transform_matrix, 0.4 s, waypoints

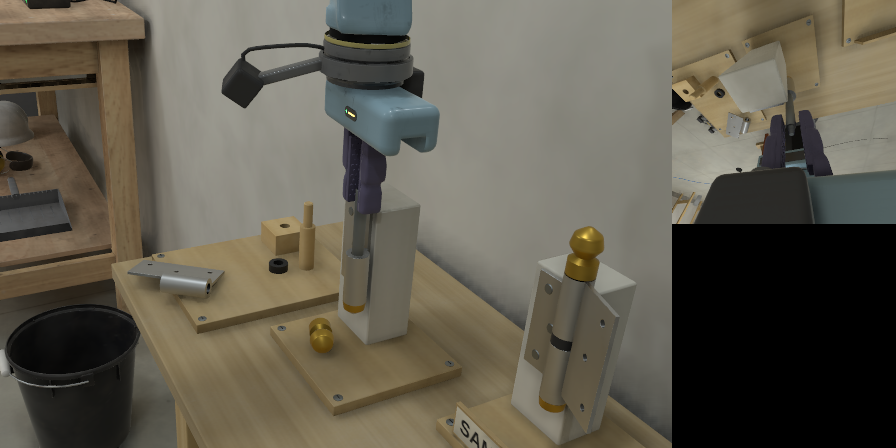R 610 -58 151, 0 0 -100, -7 -100 0, 16. Camera 332 -520 371, 44 79 -43, 88 -47 5
matrix: 0.998 -0.067 0.001 0.610 -0.067 -0.998 -0.001 -0.058 0.001 0.001 -1.000 0.151; gripper: 0.016

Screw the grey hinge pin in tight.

matrix: 0.818 0.575 0.001 0.606 0.575 -0.818 -0.001 -0.060 0.000 0.001 -1.000 0.151; gripper: 0.010
